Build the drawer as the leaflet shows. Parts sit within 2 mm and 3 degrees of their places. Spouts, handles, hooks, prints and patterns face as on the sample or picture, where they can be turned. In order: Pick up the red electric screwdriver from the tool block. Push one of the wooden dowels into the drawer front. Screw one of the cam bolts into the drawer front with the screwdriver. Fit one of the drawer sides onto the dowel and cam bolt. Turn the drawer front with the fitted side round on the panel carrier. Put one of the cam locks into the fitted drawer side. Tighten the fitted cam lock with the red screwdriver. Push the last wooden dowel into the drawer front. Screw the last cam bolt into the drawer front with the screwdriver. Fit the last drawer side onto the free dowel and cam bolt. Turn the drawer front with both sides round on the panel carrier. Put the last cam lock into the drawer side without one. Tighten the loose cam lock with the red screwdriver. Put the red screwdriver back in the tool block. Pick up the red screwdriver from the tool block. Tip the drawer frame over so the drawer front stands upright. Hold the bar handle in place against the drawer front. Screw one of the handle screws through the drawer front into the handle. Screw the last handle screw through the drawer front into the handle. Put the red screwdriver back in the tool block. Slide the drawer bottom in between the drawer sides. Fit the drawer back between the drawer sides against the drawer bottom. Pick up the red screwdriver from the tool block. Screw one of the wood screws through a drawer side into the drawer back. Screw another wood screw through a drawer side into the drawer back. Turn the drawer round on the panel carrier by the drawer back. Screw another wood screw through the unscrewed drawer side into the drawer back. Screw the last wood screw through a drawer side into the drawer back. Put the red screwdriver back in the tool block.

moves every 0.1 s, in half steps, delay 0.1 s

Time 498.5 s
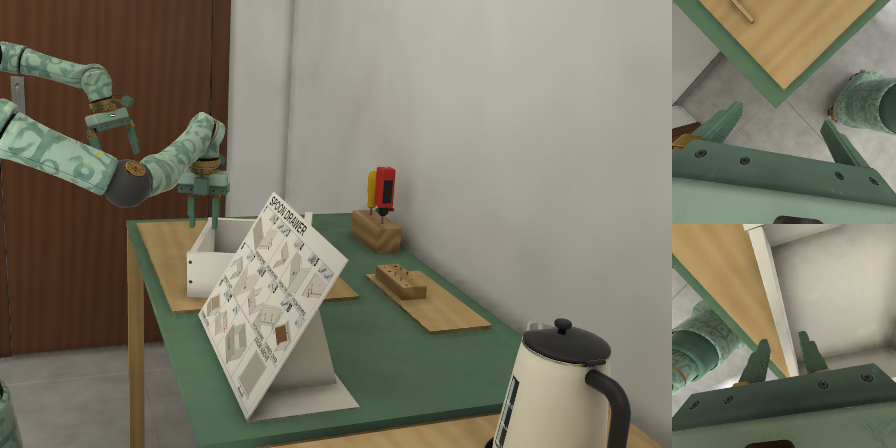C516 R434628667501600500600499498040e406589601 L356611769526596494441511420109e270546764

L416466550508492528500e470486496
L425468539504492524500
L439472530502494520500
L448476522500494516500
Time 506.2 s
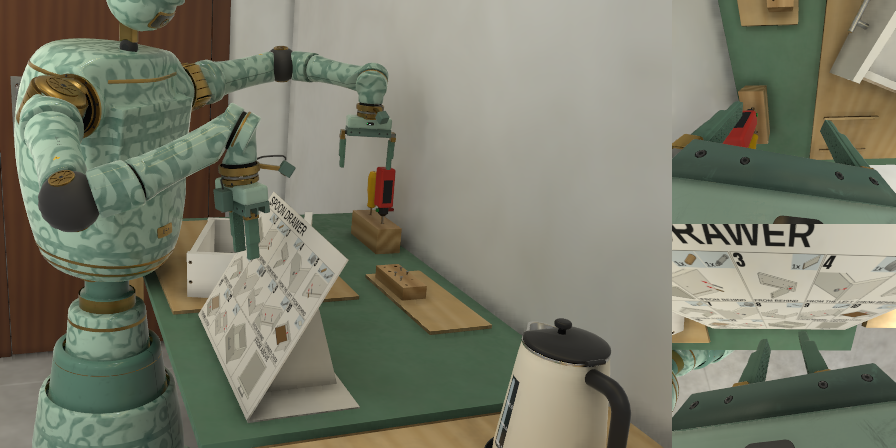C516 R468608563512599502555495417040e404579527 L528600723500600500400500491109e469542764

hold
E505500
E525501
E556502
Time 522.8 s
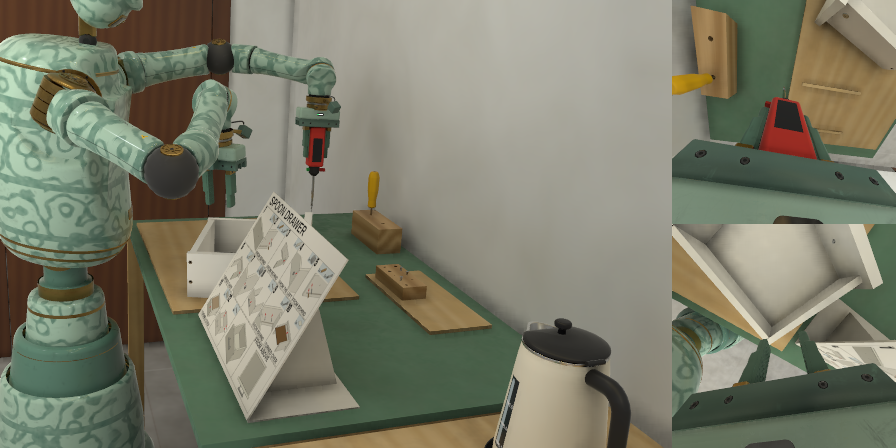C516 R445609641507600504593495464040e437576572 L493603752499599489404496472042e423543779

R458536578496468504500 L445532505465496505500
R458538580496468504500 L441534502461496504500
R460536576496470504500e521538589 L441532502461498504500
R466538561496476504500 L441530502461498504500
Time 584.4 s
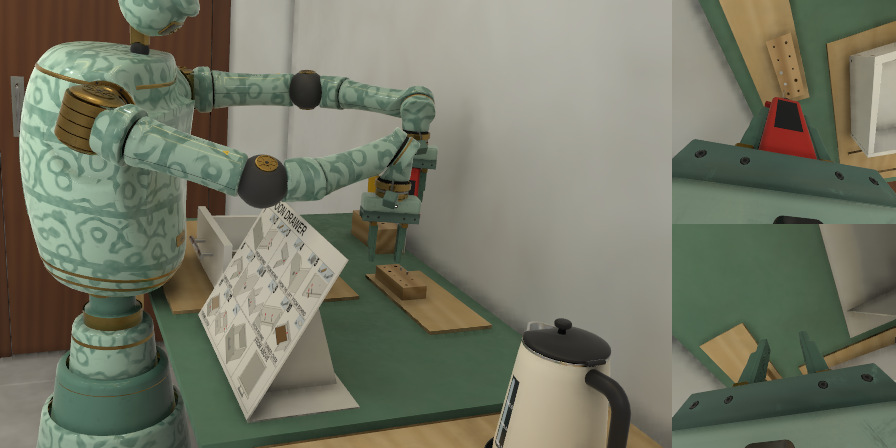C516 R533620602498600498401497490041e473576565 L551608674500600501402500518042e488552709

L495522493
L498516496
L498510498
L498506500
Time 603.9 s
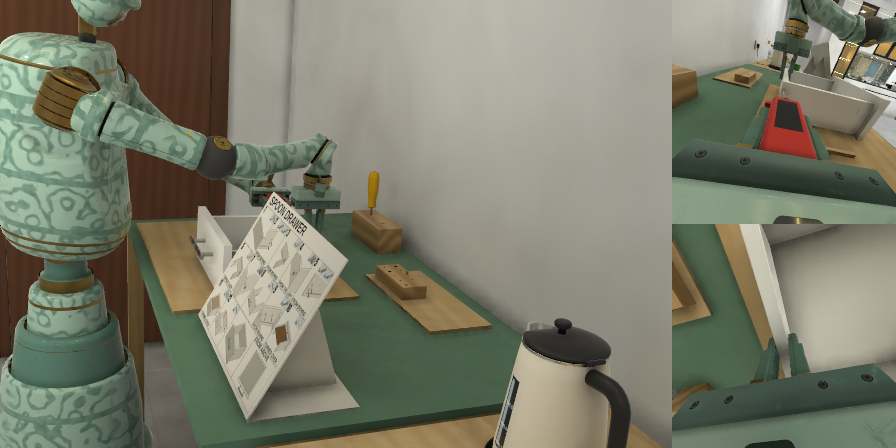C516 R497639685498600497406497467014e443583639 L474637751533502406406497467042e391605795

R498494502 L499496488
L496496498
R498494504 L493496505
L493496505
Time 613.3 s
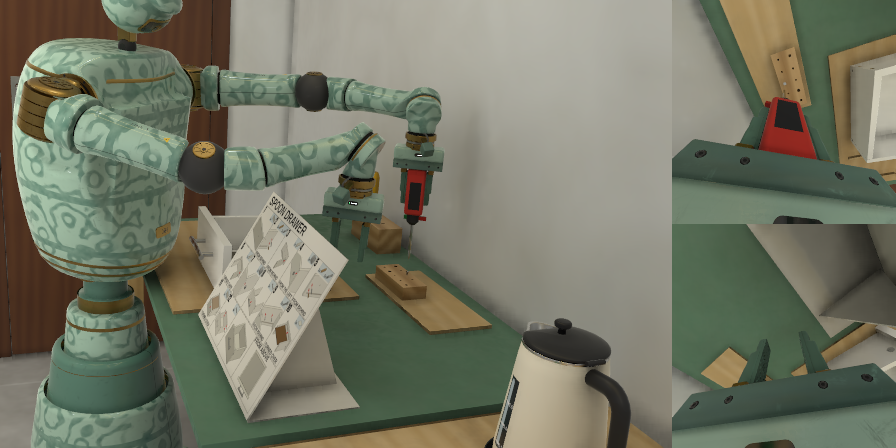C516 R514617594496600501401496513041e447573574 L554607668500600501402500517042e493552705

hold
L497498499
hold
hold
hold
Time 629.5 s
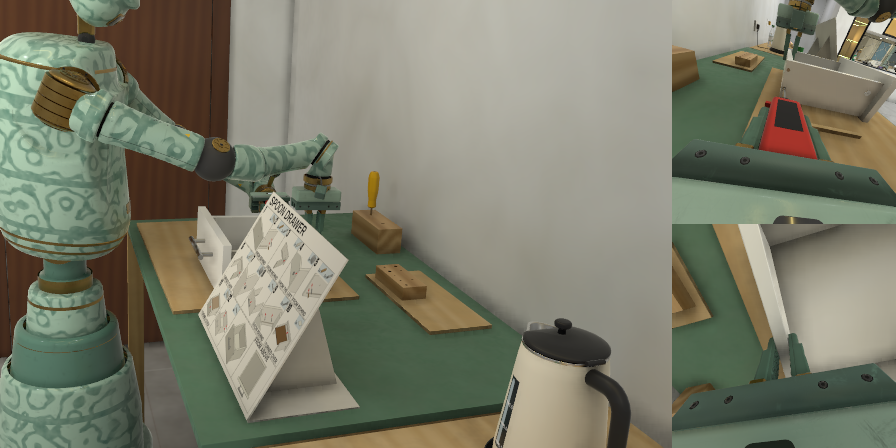C516 R498639684498600499405498468014e443583639 L474645753532513406405499468042e393604794

L507500475
hold
hold
hold
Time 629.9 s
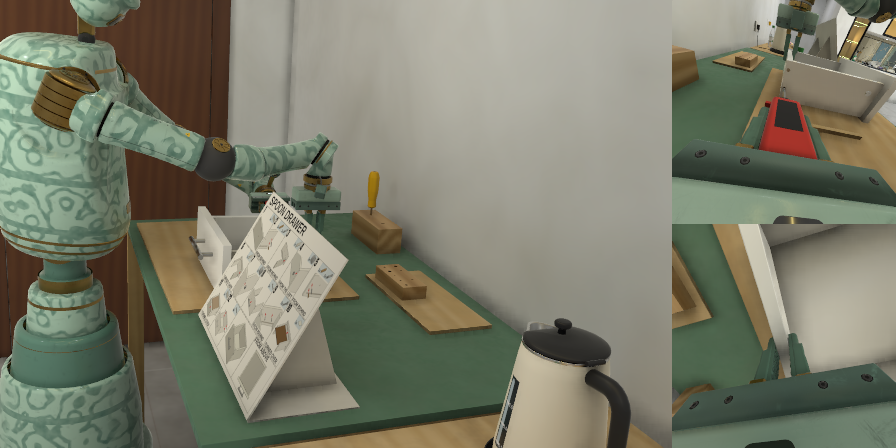C516 R498639684498600498405497468014e443583639 L474645753532513406405499467042e393604794

hold
hold
R492506521 L509500477
L509500473
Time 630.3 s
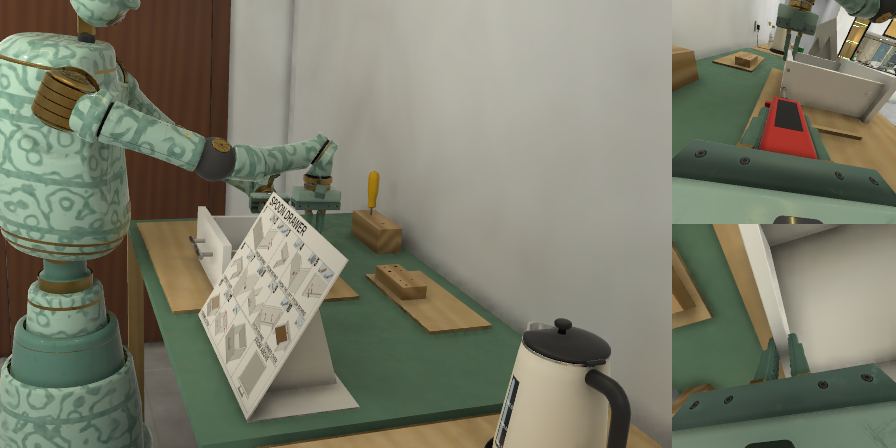C516 R498639684498600498405497468014e443583639 L474645753532513406405499467042e393605793

L509500471
L510500469
L510500469
L510502467
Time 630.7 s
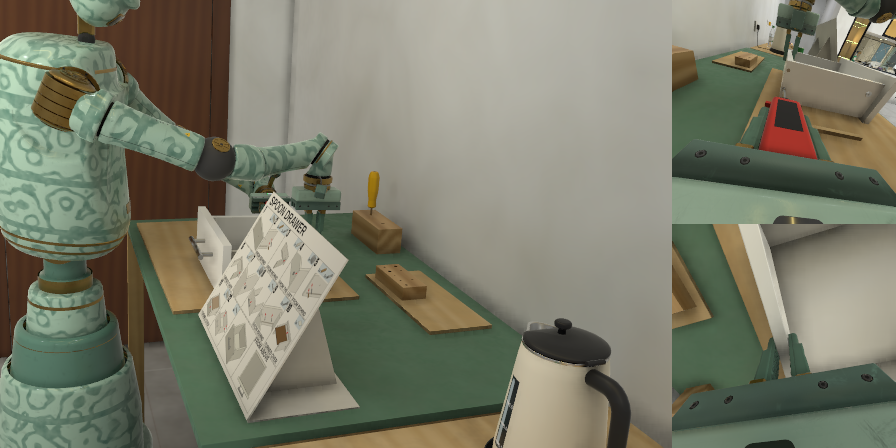C516 R498639684498600498405497468014e443583639 L474645752532513406405499468042e393605793

hold
hold
L512500467
hold
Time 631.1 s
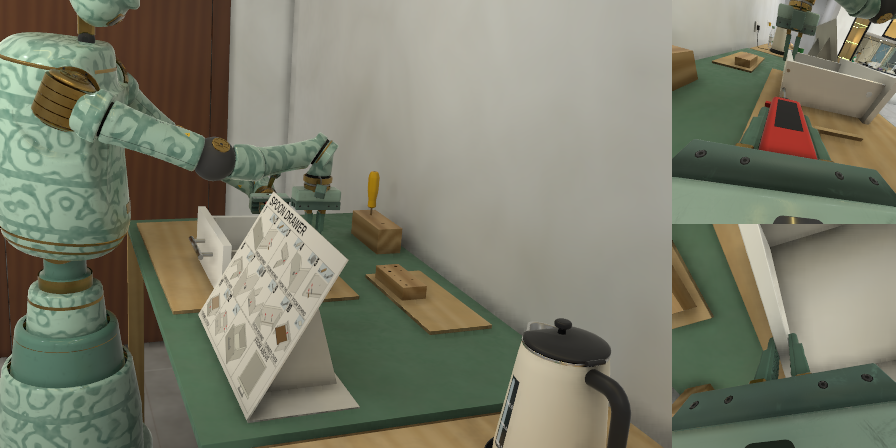C516 R498639684498600498405497468014e443583639 L474645752532512406405499467042e393605793

L510500467
L510502467
L510502465
hold
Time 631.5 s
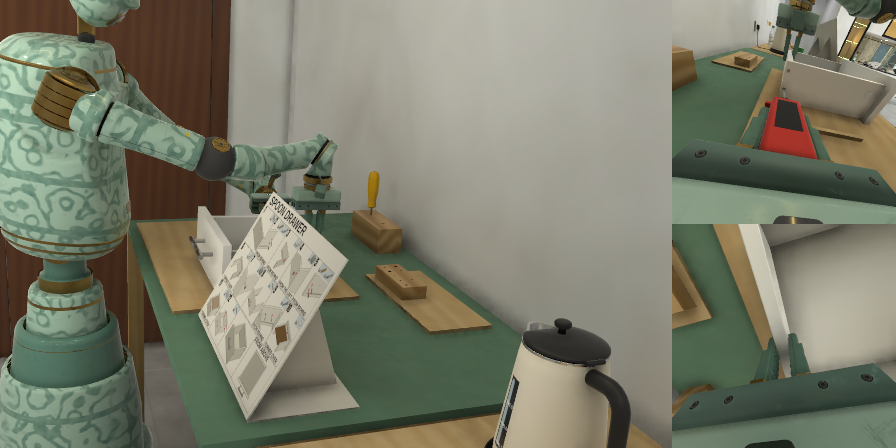C516 R498639684498600498405497468014e443583639 L474645752532512406405498467042e393605793

hold
hold
hold
L512502465
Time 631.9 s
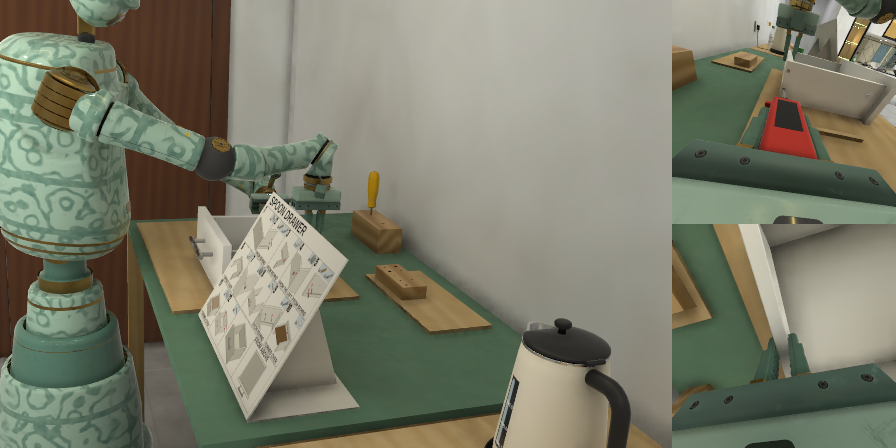C516 R498639684498600498405497468014e443583639 L474645751532512406405498467042e393605793

hold
hold
hold
hold
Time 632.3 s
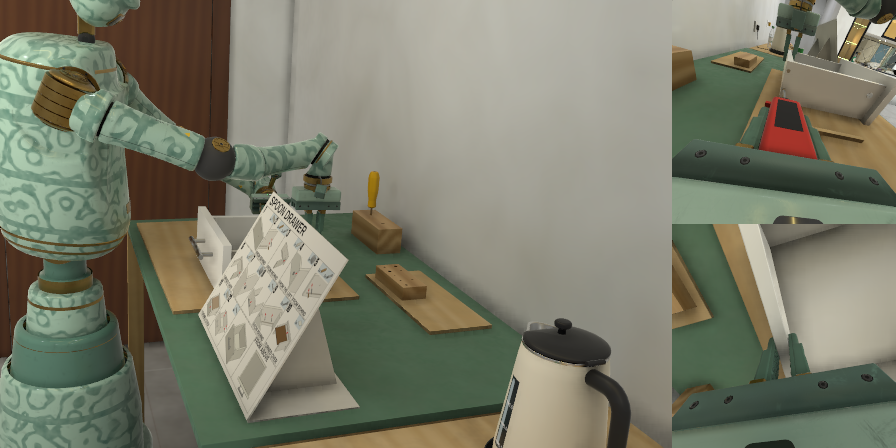C516 R498639684498600498405498468014e443583639 L474645751532512406405498468042e394605793

L510502467
L510502465
hold
hold
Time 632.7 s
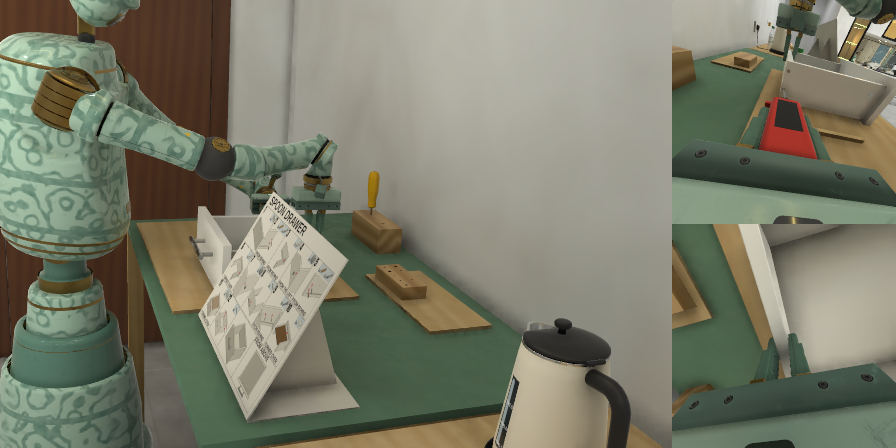C516 R498639684498600498405498468014e443583639 L474645751532512406405498468042e394605793

hold
L510502467
L510502465
hold
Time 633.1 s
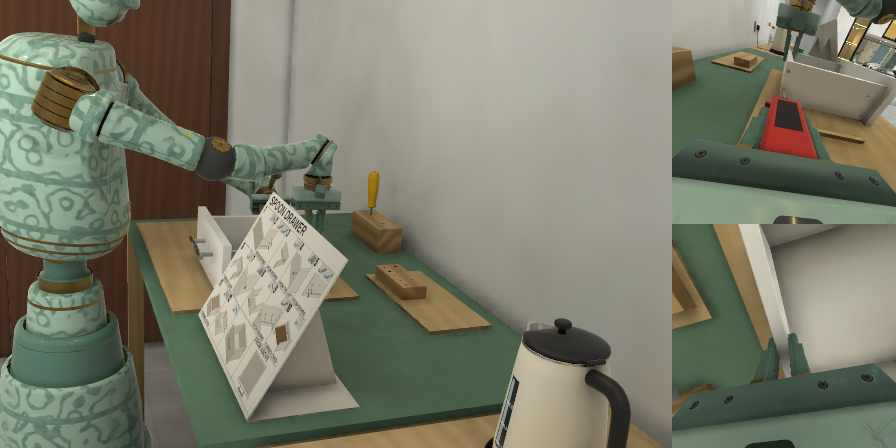C516 R498639684498600498405498468014e443583639 L475645750532512406405498467042e394605792

hold
hold
R494502517 L509500473
R495500511 L506500479
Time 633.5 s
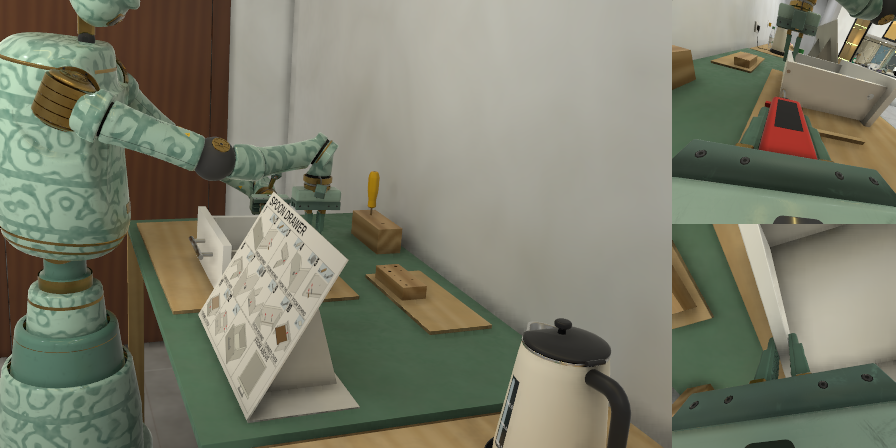C516 R498639684498600498405498468014e443583639 L475645750532512406406498467042e394605792

R497496506 L504498482
R498494502 L499498488
R498494502 L496496496
L493496505
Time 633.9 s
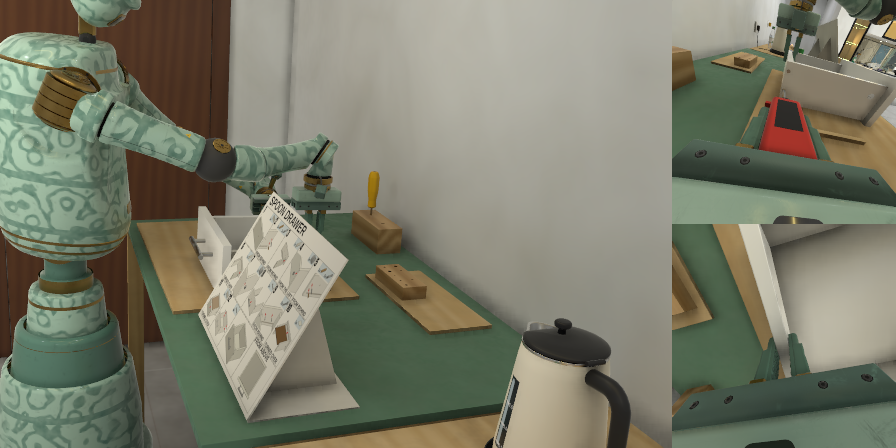C516 R498639684498600498405497468014e443583638 L475645750532512406406499467042e393605793

R498494504 L493496507
hold
hold
hold
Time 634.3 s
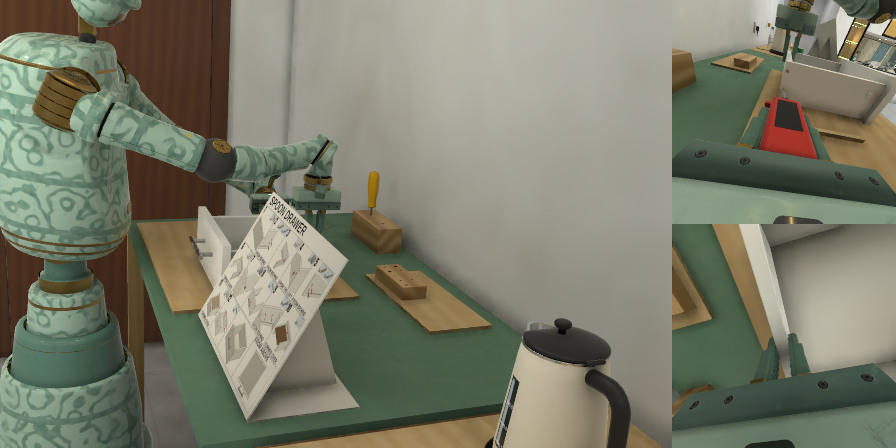C516 R498639684498600498405497468014e443583638 L474645751532512406405500468042e393605793

hold
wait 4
R500494500502500500527
R500494500500500500500
R498496498
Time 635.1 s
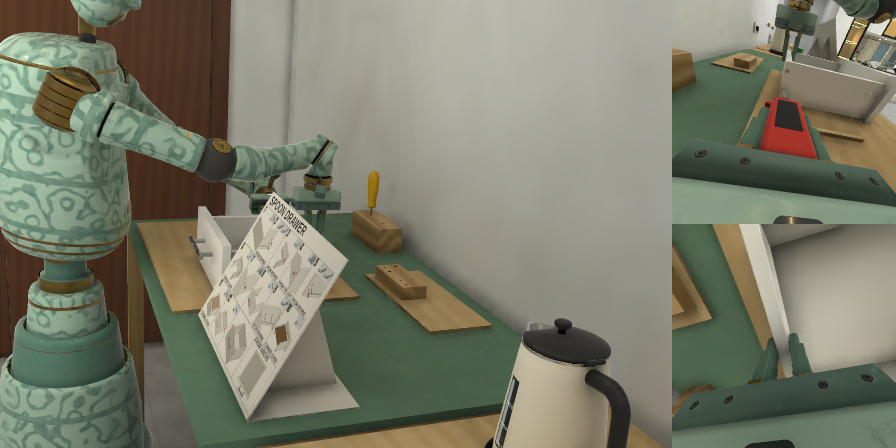C516 R498638684498600498405498468041e443583639 L474645751532512406405500468042e393605793

L498498500
hold
hold
hold
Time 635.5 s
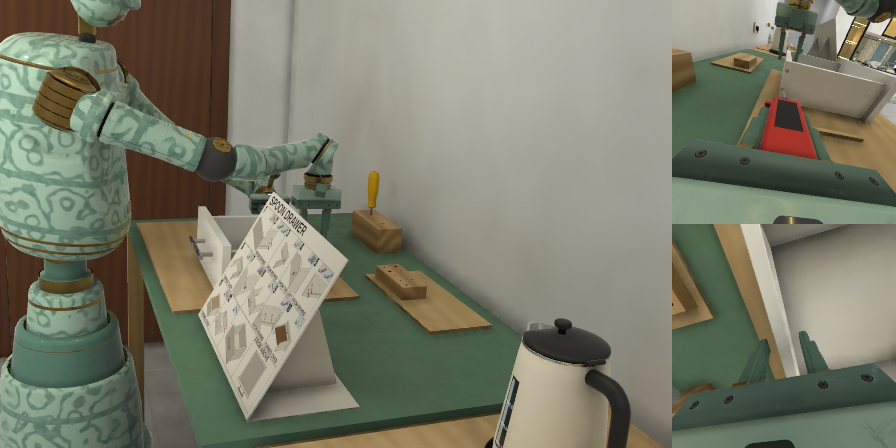C516 R498638684498600498405497468041e443583638 L474645751532512406405500468042e393605793

hold
R500478498 L494492519502500500500
R500456498 L490482537504498502500
R500434500 L496456538508494505500
R500422502 L505434525513490508500
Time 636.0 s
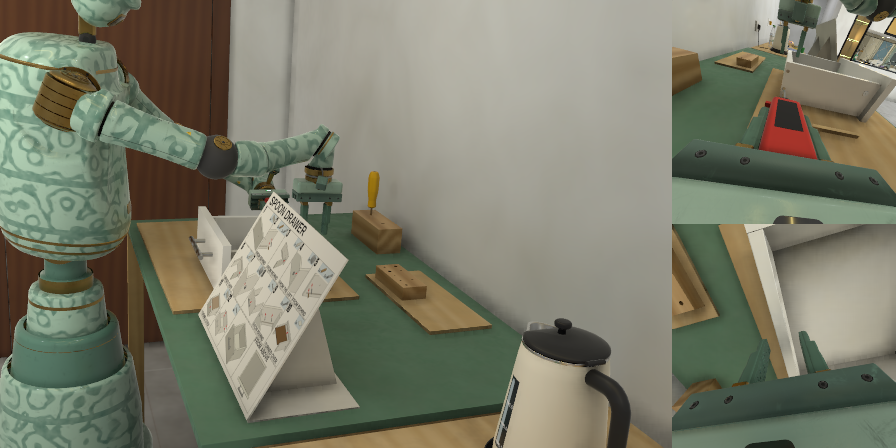C516 R498630684498600498405497468041e444580637 L473641757534516407406499466042e389602798

R502420502 L513426513517490510500
R502428502 L513428508517490510500
R500442502 L513442506513492508500
R500458500 L509458505509494505500
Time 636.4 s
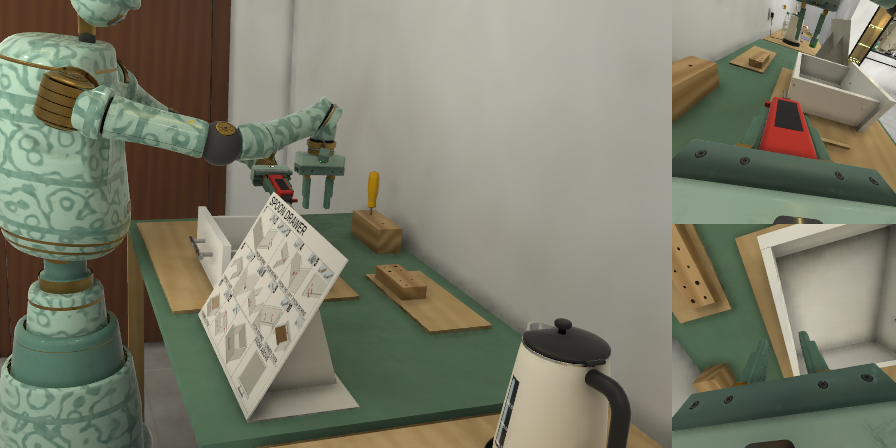C516 R498616684498600498405498468041e446574637 L476628759538528412409497459042e385595806

R500478500 L504478502
R498492500
hold
hold
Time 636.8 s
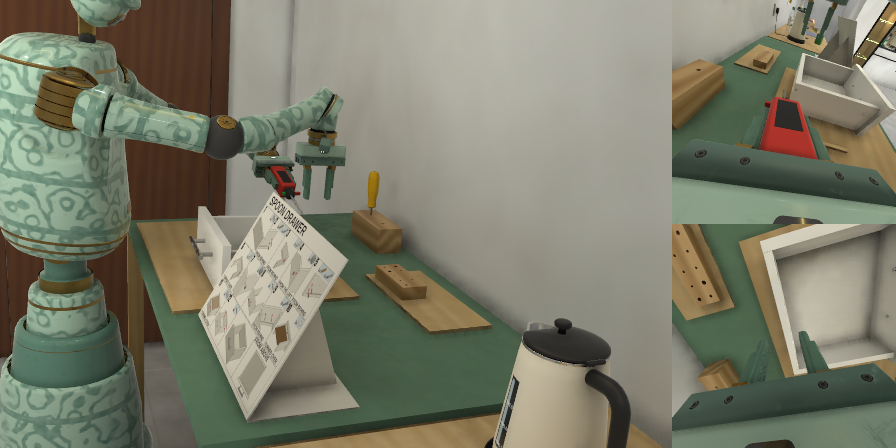C516 R498612684498600498405497468041e447571637 L477624759539532414410497457042e384591809

hold
hold
L498496498
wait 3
L500498500 B501499499
B503498497
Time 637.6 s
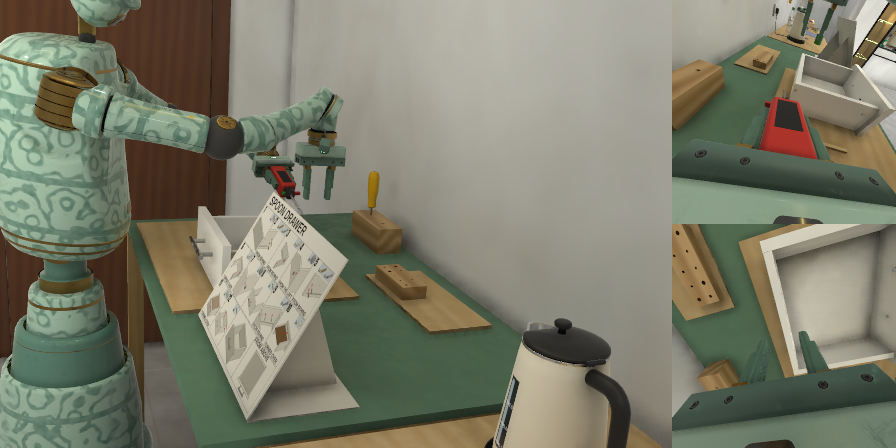C516 R498612684498600498405497468041e447571637 L477624759539532414409497458042e385591808

B507495493
B511492489
L500498496 B514490486
B516488483
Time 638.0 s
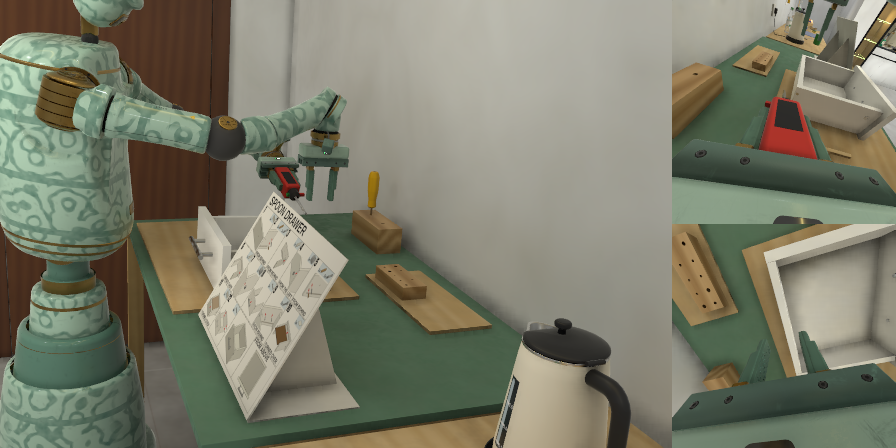C516 R501612680498600498405497470041e449571634 L481624755538531413409497459042e390591806

B519486480
B521484478
B522482477
B523482476
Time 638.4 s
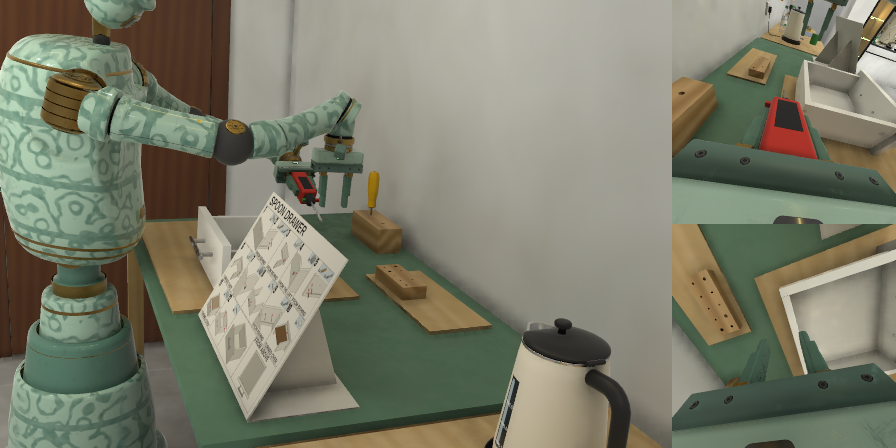C516 R510612664498600498403497476041e456571619 L495624740532532411406497465042e410591796

B524482475
B523482475
B522483477
R498498498 B521484478
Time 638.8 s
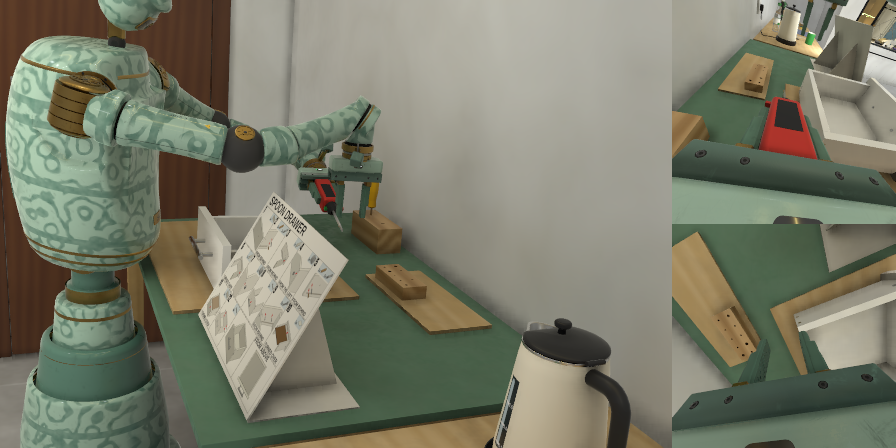C516 R518612647498600499402497483041e460571609 L508624724526532409404497472042e424591787

B519486480
B517487482
B514489485
B511492489
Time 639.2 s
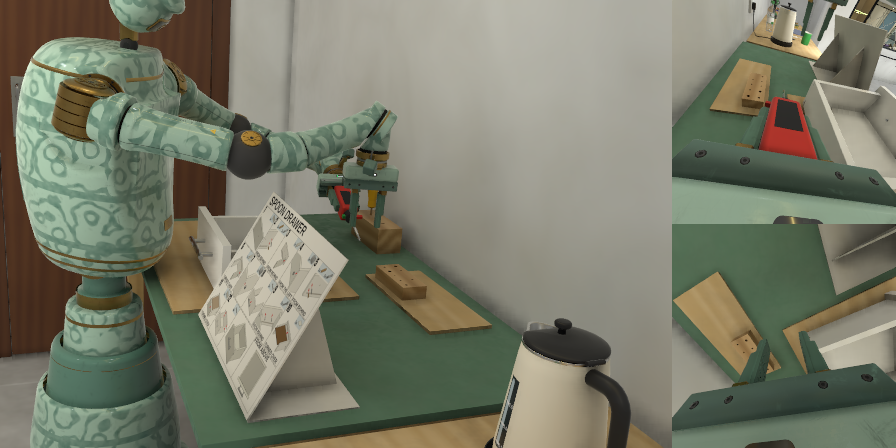C516 R525612631497600499401497489041e465571596 L520624709520532407403497478042e440591777

B508495492
B504497496
hold
hold
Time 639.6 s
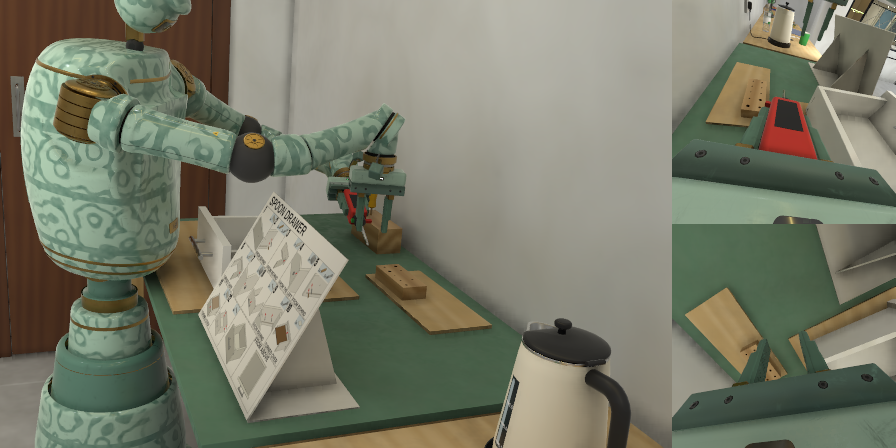C516 R528612625497600499400497491041e466571591 L524624702518532407402497480042e446591772

hold
hold
L500498500
L503492508506500501500
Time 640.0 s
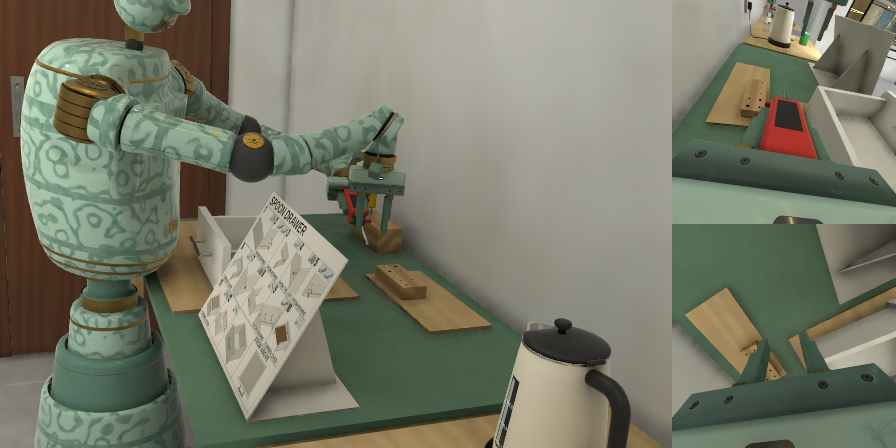C516 R527612625497600499400497491041e466571591 L524624703518532407402497480042e446591773

L508486517515500504500
L513482527523498505500
L516480530527498507500
L518480534531498506500
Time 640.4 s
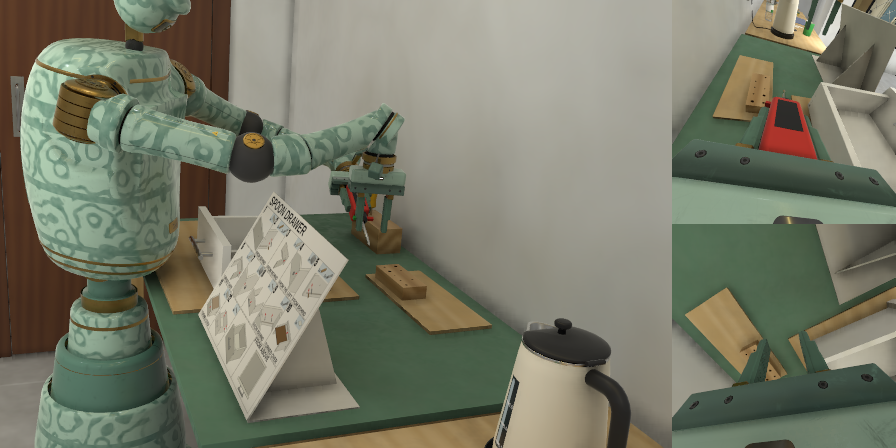C516 R527612625497600499400497491041e466571591 L526622707518544412402496479042e448585774

L516480534535496508500
L514480532535496510500
L512480531535498510500
L512480531537498507500
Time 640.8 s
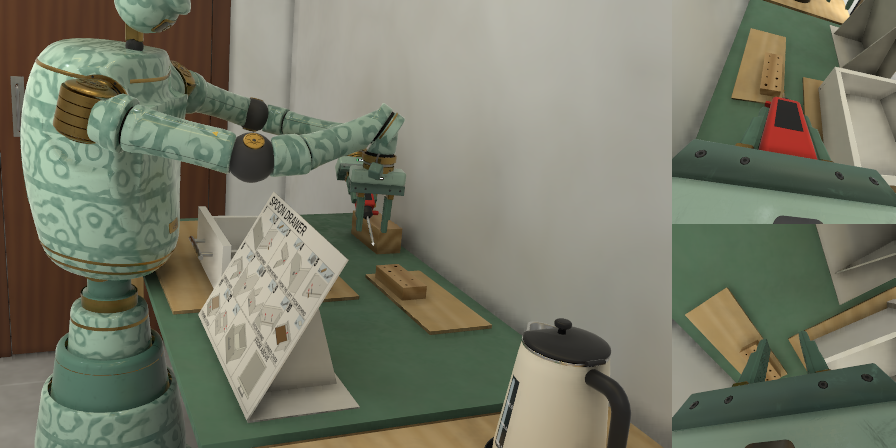C516 R527612625497600499400497491041e466571591 L529619713516563424403496476042e451578775

L512480529537498507500
L512478531535498510500
L512476533535496510500
L514474534535496510500
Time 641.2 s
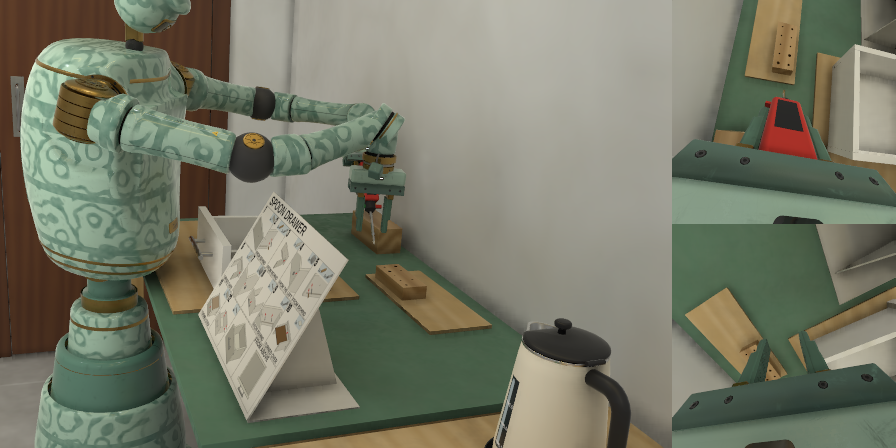C516 R527612625497600499400497491041e466571591 L532615721512584447404496472042e458568772

L517470540537498509500
L520466546537500507500
L522462550535498508500
L527456557535498510500
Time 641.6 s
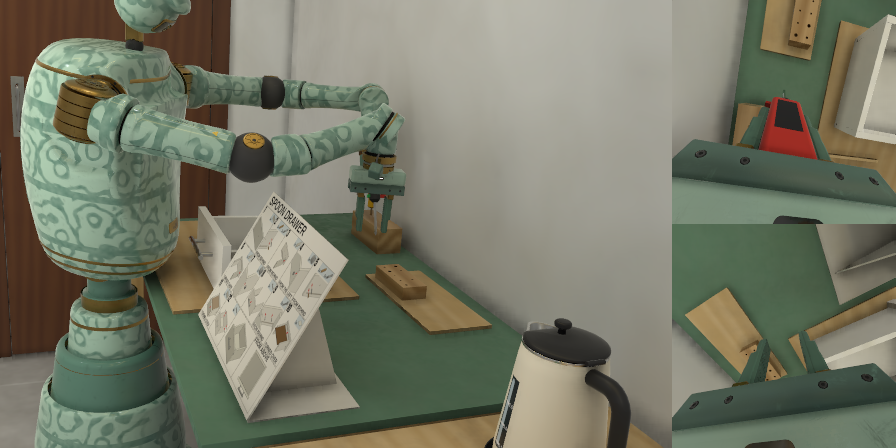C516 R527612625497600499400497491041e466571591 L536610729508595469405498470042e463561768

L532452562535498510500
L532458560531498506500
L529472553527498505500
L519498536517500504500
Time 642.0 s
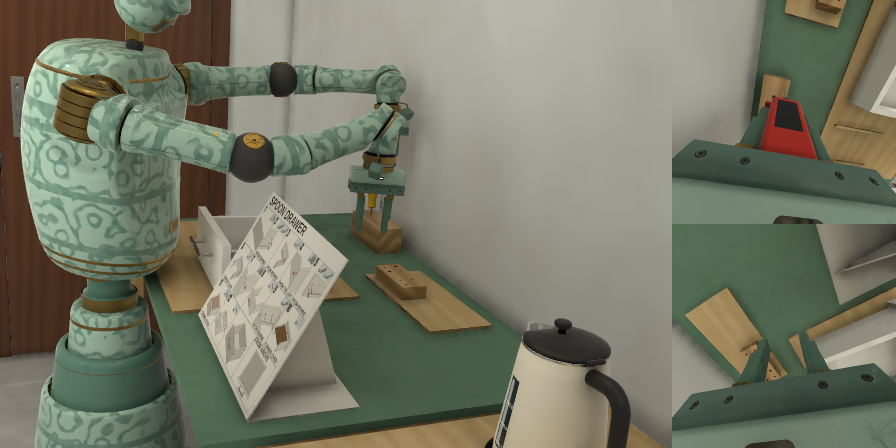C516 R527612625497600499400497491041e466571591 L543600743501600495406500467042e472549755

L508518515
L501518504502502500500
L498504500502500500500
hold
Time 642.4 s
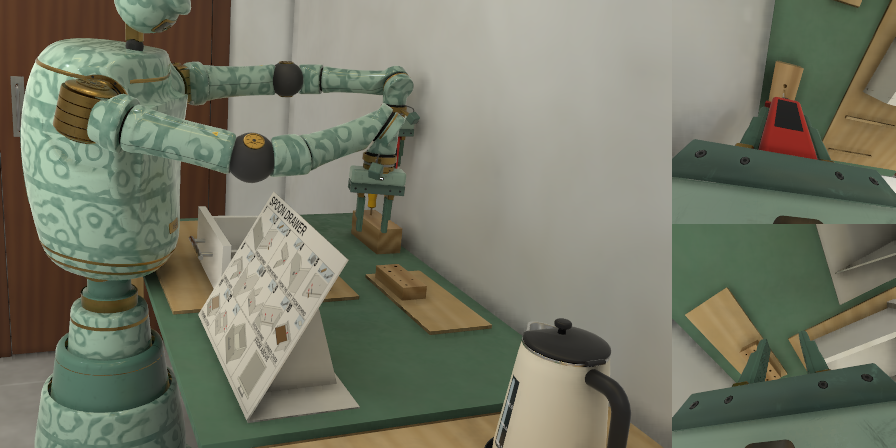C516 R527612625497600499400497491041e466571591 L545603747500600501406500467042e473551753

hold
hold
hold
L498510496
